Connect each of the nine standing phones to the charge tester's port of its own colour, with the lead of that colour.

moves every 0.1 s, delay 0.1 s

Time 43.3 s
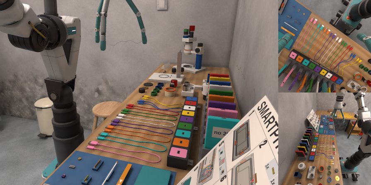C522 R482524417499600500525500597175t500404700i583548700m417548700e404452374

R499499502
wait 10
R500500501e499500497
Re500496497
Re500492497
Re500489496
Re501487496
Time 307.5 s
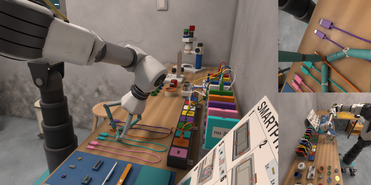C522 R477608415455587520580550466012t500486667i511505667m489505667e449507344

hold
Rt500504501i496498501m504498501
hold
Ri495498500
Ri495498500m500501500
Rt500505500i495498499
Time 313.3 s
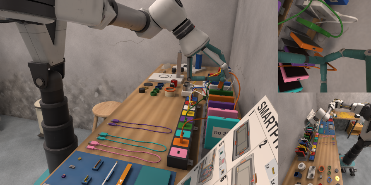C522 R568556400565576491571436472000t500495664i505501668m492502668e453493346

R499499501
hold
hold
R499501503497502494500
R498504505494503489500
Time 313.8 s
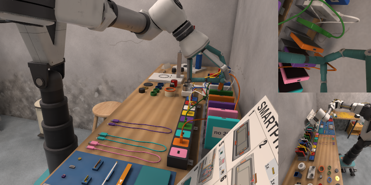C522 R568556400566575490570434472000t500495664i505501668m492502668e453494346

R497506507491504485500e503518503
R498505507491505484500
R499502505494503488500
R500501503
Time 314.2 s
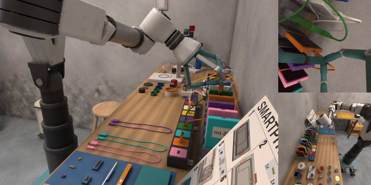C522 R568558401577561480556421476000t500495664i505501668m492502668e455500347

R501500500
R501501499
R502501499
R502501499
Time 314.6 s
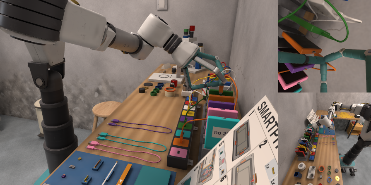C522 R569559400577560480555420476000t500495664i505501668m492502668e455501347

R502501499
R502501499
hold
hold
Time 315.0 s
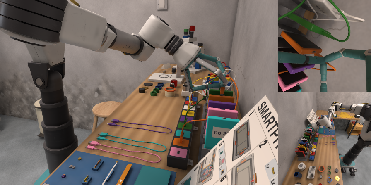C522 R570559400578560480555420476000t500495664i505501668m492502668e455501347

hold
R500501500
R501502500
hold
hold
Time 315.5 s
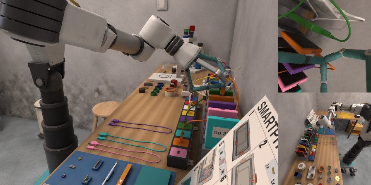C522 R570559399578560480555420476000t500495664i505501668m492502668e455502347

hold
R499502501
R499503501500500501500
R498504501500501502500
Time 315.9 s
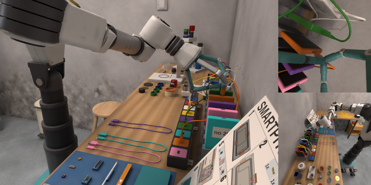C522 R570560399577560480556420476000t500496663i505502668m492502668e455502347

R498504501500501503500
R497505501500500504500
R497505500501500504500
Rm513494492
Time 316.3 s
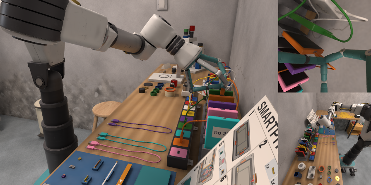C522 R569560399575563480558423475000t500496663i505502668m492503668e455501347

hold
hold
hold
R498507501t500508495i481489487m518491488
R498510501t500511493i478488484m521489485
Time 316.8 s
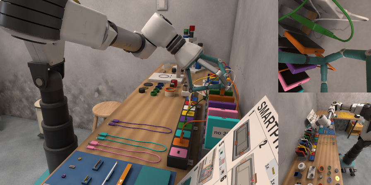C522 R569561399575564480559423475000t500496663i505502668m492503668e455501347

R498512501i477487483m522489485
R498513501
R499513501
hold
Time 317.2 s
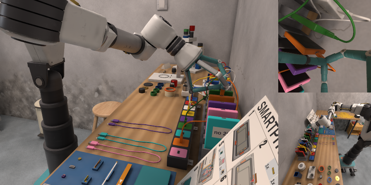C522 R569562399575563480559423475000t500498662i505504668m492503668e455502347

hold
hold
R499504501t500507496i480487486m520490486
R499499501t500500501i490493493m511495493
R499498501t500492504i502500498m500501498
